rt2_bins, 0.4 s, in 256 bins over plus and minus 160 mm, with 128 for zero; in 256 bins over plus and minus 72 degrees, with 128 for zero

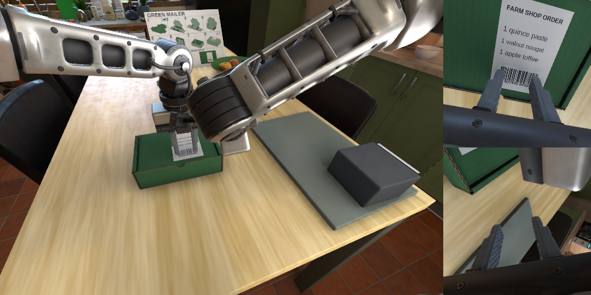R 447 -143 146, 67 -36 -66, 71 2 71, 40. L 485 -26 81, 0 0 -100, 3 -100 0, 35. Base. Head -15 42. Camera 121 -22 399, 72 -19 -67, -26 -97 0

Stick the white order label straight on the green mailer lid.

0 128 128 128 128 128 128 116 124 174 175 128 128 128 150 128 128 128 128 128
